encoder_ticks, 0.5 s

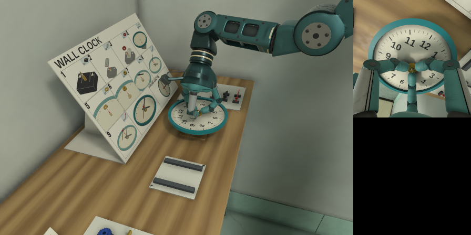R joints -41 37 52 39 -97 81, 397 369 910, 0 0 -100, 80 -60 0, 15, tips 0 -16 136, 13 8 137, -14 8 136. Torso joints 793. Base. Camera -207 576 1354, 79 -19 -58, -24 -97 -2
1579,2473,2644,2495,939,2965,15,0,-16,136,13,8,137,-14,8,136,793,0,0,2048

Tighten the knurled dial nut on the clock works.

1540,2302,2942,2307,1277,3688,1,0,-13,135,8,5,132,-8,5,133,793,0,0,2048
